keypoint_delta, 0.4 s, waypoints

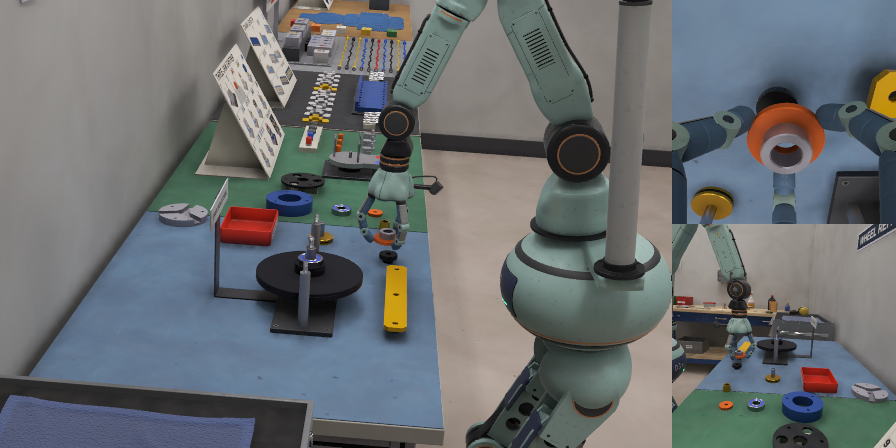R 150 731 1857, -1 100 -1, -55 -1 -84, 51, tips 0 -32 146, 30 17 146, -29 17 146. Base. Camera 1648, 2 36 93, 100 -6 0

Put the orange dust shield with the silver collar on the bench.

R506528508492500488508500512t500509497i487492496m514494496 B500500500
